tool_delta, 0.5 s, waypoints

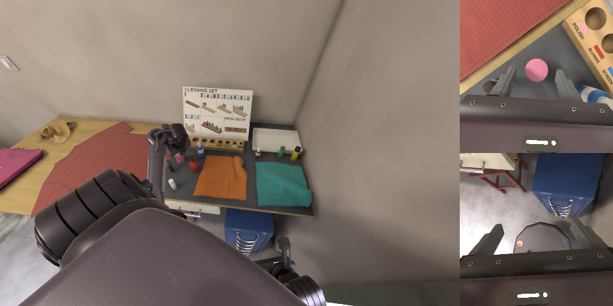R 99 623 86, -28 83 48, 96 23 17, 110. L -267 594 528, -29 91 31, 73 0 68, 63. Base. Head 38 48. Camera 669, 0 75 67, 100 0 0

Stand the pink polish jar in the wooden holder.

R500500500500500500500 L496500540500500500500 B500500500
